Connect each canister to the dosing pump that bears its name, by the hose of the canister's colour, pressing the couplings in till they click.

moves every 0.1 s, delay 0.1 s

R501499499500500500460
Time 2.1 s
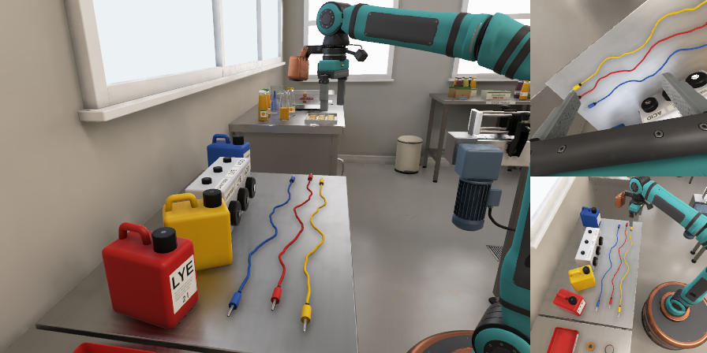C520 R543539510500600500445500416110

R497501494500500500460
R492503485500500500460
R484508471500502500500
R476513459500505499500
R472519450499509498460
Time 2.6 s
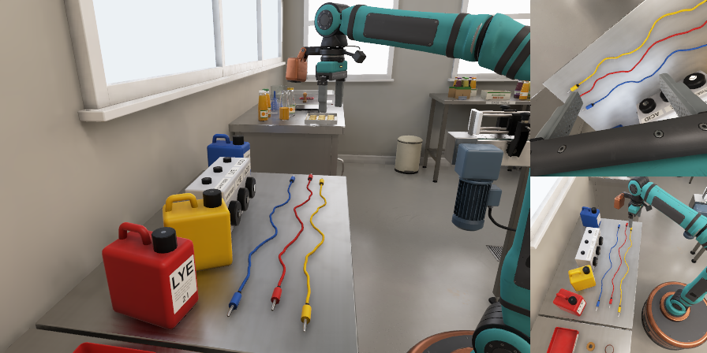C520 R540540506500600500445500416093

R470524445498513497460
R472527443496517497477
R473529441495520496500
R475529440494521495500
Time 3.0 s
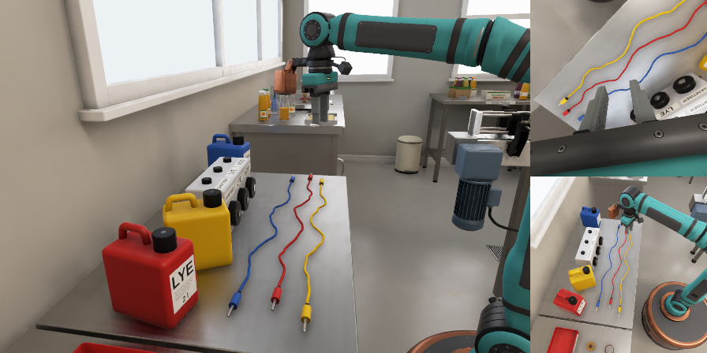C520 R530548490503600498435501424030

R477530440494522495500
R478530439494523495500
R479531439493523496500
R480531439493523496500
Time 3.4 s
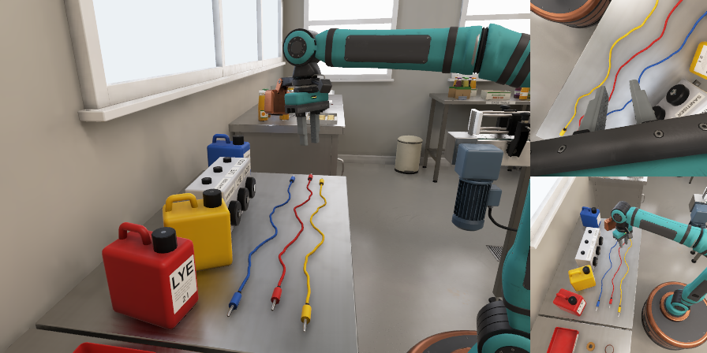C520 R521558471507599491419501442030

R480531439492523497500
R479531439492523497500
R478532440492523498500
R477533441492523498500
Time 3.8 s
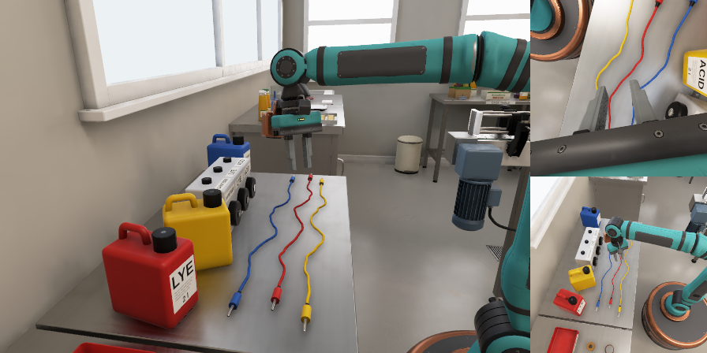C520 R514568452508598481407500464030

R477534442492523499500
R475534444492523499500
R474536445491523500500
R471537448491523500500
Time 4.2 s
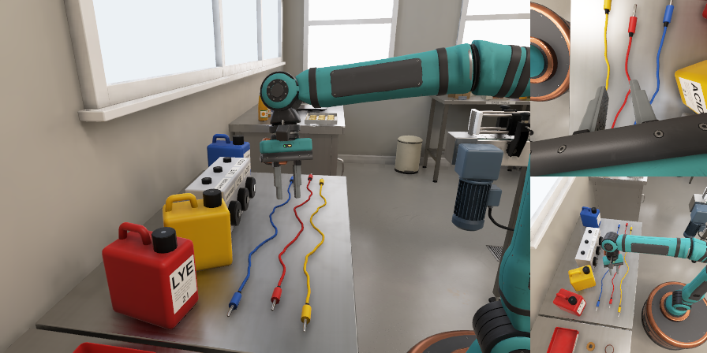C520 R504581431503596471400500492030

R469539450491523501500
R465540455492522501500
R462543459493520502500
R462544466494517502500
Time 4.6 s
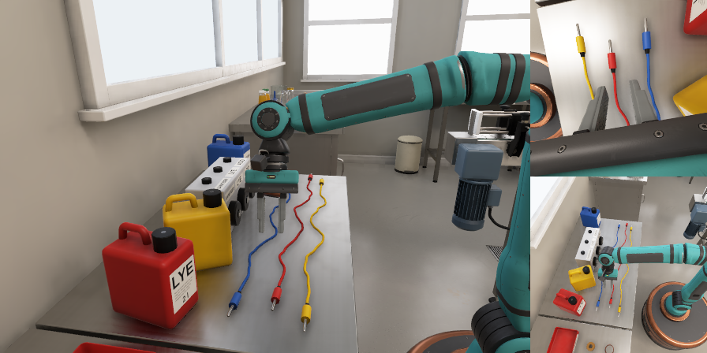C520 R495592417495593463401500515030

R464543474495512502500
R470538482497508501500
R477532489
R486522493499502501500
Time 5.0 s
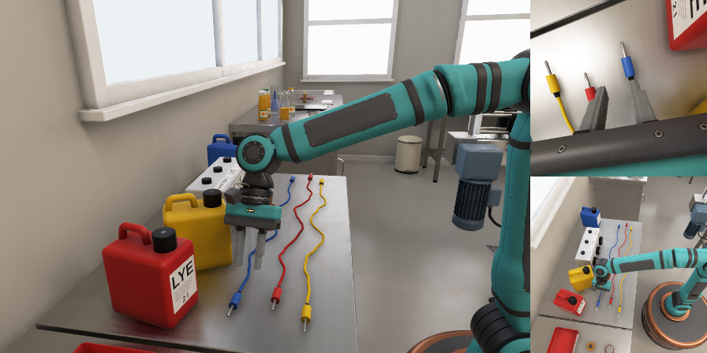C520 R482606408488591459405500530030

hold
hold
hold
hold
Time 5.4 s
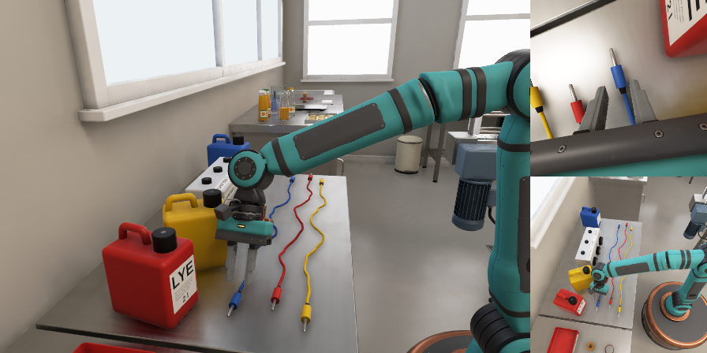C520 R478612406486590459405500532030

hold
hold
R502497501
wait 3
R501500499
R500505497500501500500
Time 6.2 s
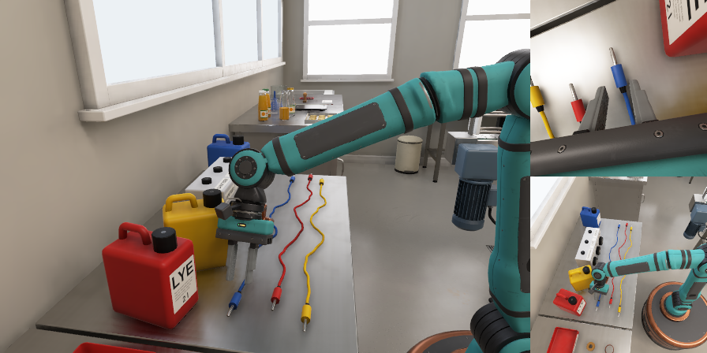C520 R479612406486590459405500532030

R499511494499502500500
R498517491
R498520490499502500500
R498518491
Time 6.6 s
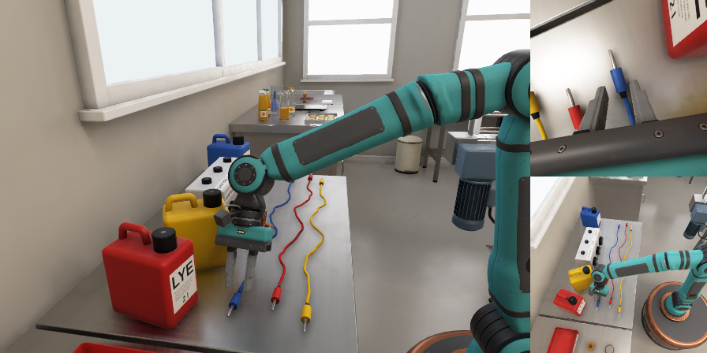C520 R478616404486590458406500533030

R498514493
R499508495
R500504497
R501501499
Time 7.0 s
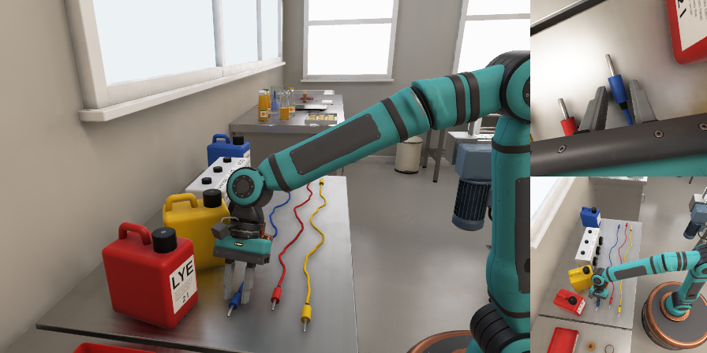C520 R477621402485590458406500534030

hold
R501499500500500501470
hold
hold
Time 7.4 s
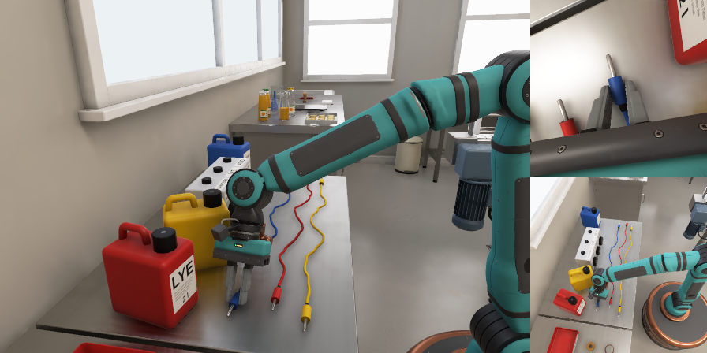C520 R477621401485590458406500534017

hold
R501498501
R502493502
R502488503
R503480504
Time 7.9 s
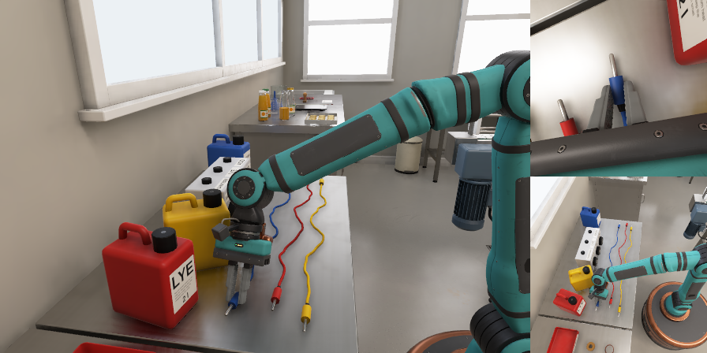C520 R477620402485590458406500534016

R503476505
R502480504
hold
R501495501
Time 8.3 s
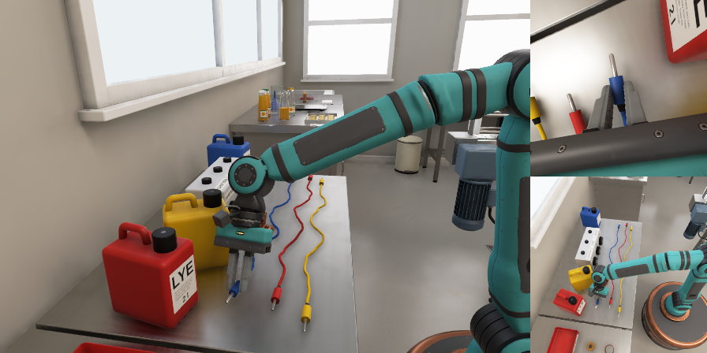C520 R477614403485590459406500534016

hold
hold
R505488500
R510476501502499499500
R518461505506496498500
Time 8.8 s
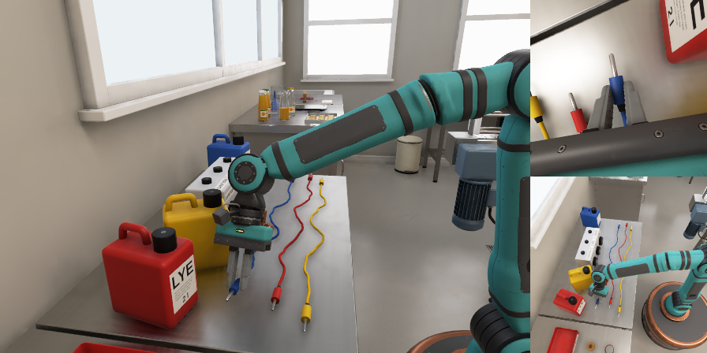C520 R478613403485590458406500534016

R523452511511492497500
R522452517515489496500
R518455521517486496500
R511461524519485496500
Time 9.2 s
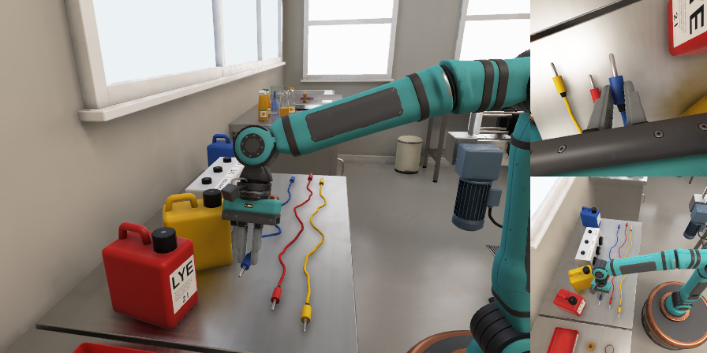C520 R484598406491594468403499526016

R506465526519484497500
R503467527520484498500
R500469528520484499500
R497471529520484500500
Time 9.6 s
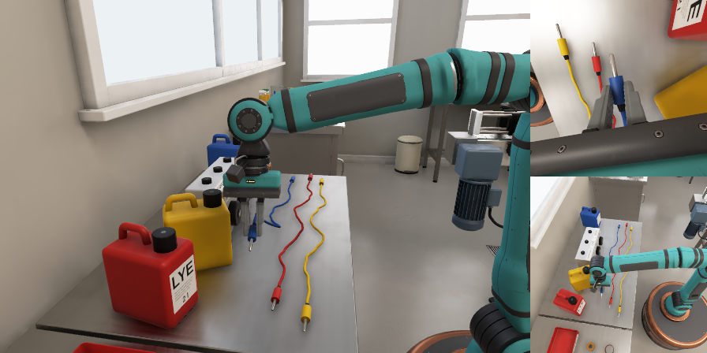C520 R487587414499599488400500508016

R495472531520484501500
R493473532519484502500
R492474532519484503500
R490475532519484504500
